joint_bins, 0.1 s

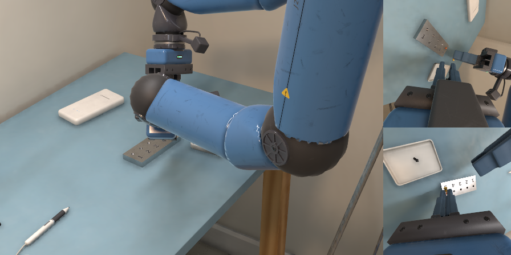R joints -2 29 46 21 -88 0, 540 -122 61, -21 36 -91, 7 93 35, 4. L joints -19 0 81 43 -48 29, 491 -48 90, 38 -67 -64, 31 -55 77, 14. Torso joints 816. Camera -119 785 704, 47 -71 -52, -84 -55 -2

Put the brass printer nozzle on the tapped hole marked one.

129 128 126 132 127 154 0 127 129 126 128 129 129 39 128
